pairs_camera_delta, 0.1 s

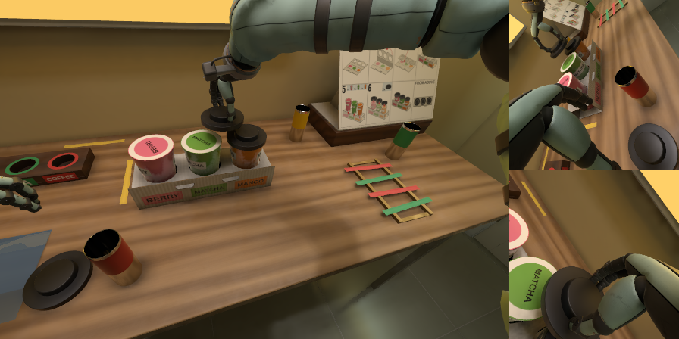R -68 -130 462, -7 71 70, -52 -63 58, 48, tips 13 9 105, 18 70 106, 4 69 106. L -341 73 259, -7 72 69, -69 47 -56, 81, tips 13 14 101, 18 -92 102, 4 -93 104. Base. Head -17 31. Camera 430, 7 -72 -69

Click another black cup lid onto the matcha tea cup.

R: position x=-25 y=+22 z=-7 rotation rx=+3.5 ry=-1.5 rz=+1.8 grip=-15 thumb thumb_x=+0 thumb_y=+5 thumb_z=+0 index index_x=+0 index_y=-3 index_z=+0 middle middle_x=+0 middle_y=-2 middle_z=-1 | L: position x=+0 y=+0 z=+0 thumb thumb_x=+0 thumb_y=+0 thumb_z=+0 middle middle_x=+0 middle_y=+0 middle_z=+0 | base forward=+0 left=+0 turn_left=+0.0
